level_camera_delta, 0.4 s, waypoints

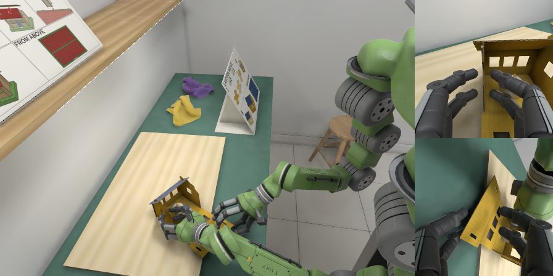R 11 764 512, -76 60 -24, -62 -79 0, 48, tips 18 -32 147, 18 32 147, -18 32 147, -18 -32 146. L -162 748 537, -69 38 61, 68 6 73, 18, tips 18 17 146, 18 -17 146, -18 -18 146, -18 17 146. Base. Camera 816, -3 62 78, 100 5 0

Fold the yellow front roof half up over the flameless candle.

R500500500500500500501t500500500i500500500m500500500r500500500 L518489484499501500491t500495498i500508497m500508497r500492497 B500500500
